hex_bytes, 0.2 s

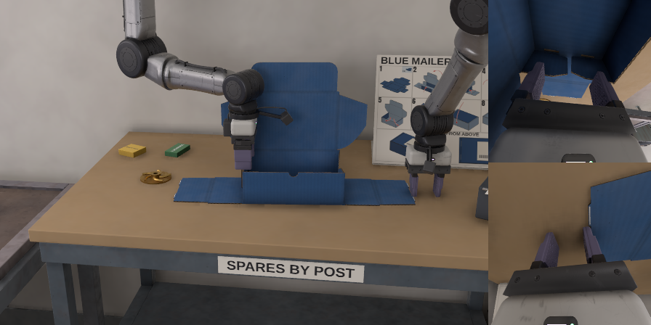R 421 610 1392, 0 100 0, -100 0 7, 43. L -6 536 1425, 0 100 0, -8 0 -100, 78. Base. Camera 622, -1 36 93, 100 1 0

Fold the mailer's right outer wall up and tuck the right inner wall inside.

7FC8107E07B28018038928008008008008008002B9800800800
